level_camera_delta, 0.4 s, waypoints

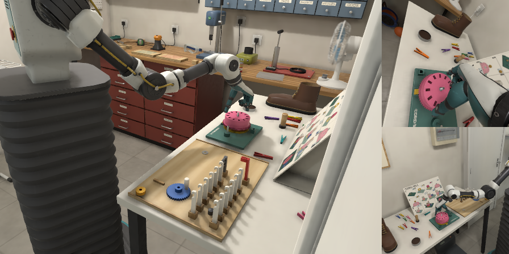R 223 433 1061, -7 100 -5, 88 8 46, 70, tips 15 -12 123, 15 102 125, 6 44 78, -10 40 71, -22 39 65. Base. Camera 535, 2 45 90, 100 -5 0

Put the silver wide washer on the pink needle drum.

R499500499500500500498t500508500i500496499m500499496r500500497l501500494 B500500500
